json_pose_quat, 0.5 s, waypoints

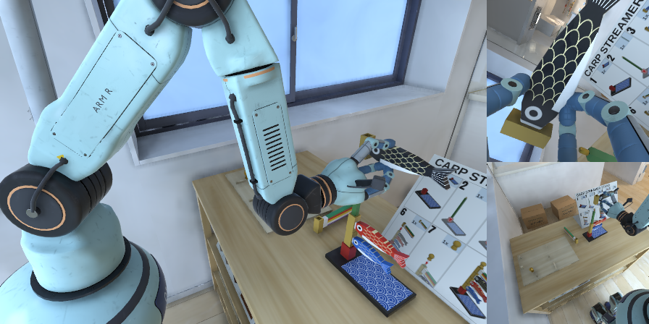R 564 -117 329, 100 6 3, 3 1 -100, 24, tips 0 -49 146, 5 3 146, -5 2 146. Base. Camera 142 -447 606, 29 83 -47, 93 -37 -7
{"arm": {"position": [0.564, -0.117, 0.329], "rotation": [0.523, -0.506, 0.480, -0.489], "gripper": 0.024, "thumb": [0.000, -0.049, 0.146], "index": [0.005, 0.003, 0.146], "middle": [-0.005, 0.002, 0.146]}, "base": [0.000, 0.000, 0.000]}

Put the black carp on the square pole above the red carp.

{"arm": {"position": [0.561, -0.118, 0.289], "rotation": [0.522, -0.505, 0.484, -0.488], "gripper": 0.036, "thumb": [0.000, -0.019, 0.139], "index": [-0.025, -0.015, 0.119], "middle": [0.026, -0.015, 0.118]}}
